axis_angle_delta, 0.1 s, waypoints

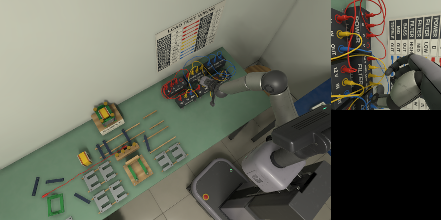R 547 -180 181, 18 -51 -84, 97 23 6, 14, tips 15 21 90, 14 58 92, 5 36 62, -8 34 56. Base. Camera 223 450 1329, 29 -28 -92, -68 -73 1

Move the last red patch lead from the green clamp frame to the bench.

position: 0.1 0.1 1.1; rotation: 0.58 -0.30 -0.76 13.5; gripper: 0.3; thumb: 0.1 0.9 -0.3; index: 0.1 -0.8 -0.3; middle: 0.0 0.0 -0.2; ring: 0.0 0.0 -0.2
base: 0.0 -0.1 0.0
